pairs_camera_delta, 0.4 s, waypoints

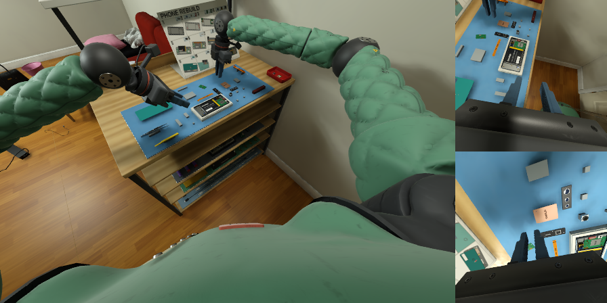R -47 -407 795, -17 59 79, 58 71 -40, 14. L -153 -172 509, 52 6 85, 62 66 -43, 38. Base. Camera 505, 0 -55 -83

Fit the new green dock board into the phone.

R: position x=-92 y=+22 z=-7 rotation rx=+5.2 ry=-5.3 rz=-23.6 | L: position x=-1 y=+0 z=+0 | base forward=+0 left=+0 turn_left=+0.0
